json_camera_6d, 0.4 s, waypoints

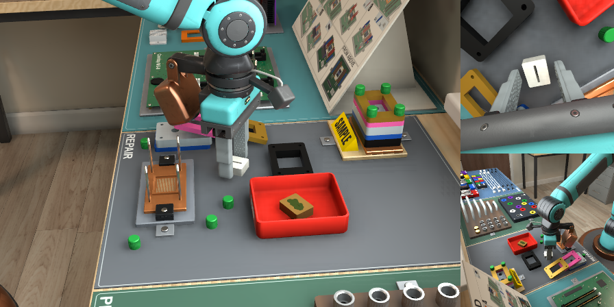R 5 9 881, 3 83 55, -40 52 -76, 47. Camera 506, -3 -84 -55
{"arm": {"position": [0.005, 0.009, 0.881], "rotation": [0.917, 0.199, -0.347, -0.399, 0.515, -0.759], "gripper": 0.047}}

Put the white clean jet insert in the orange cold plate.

{"arm": {"position": [0.005, 0.009, 0.881], "rotation": [0.916, 0.193, -0.351, -0.399, 0.514, -0.759], "gripper": 0.000}}
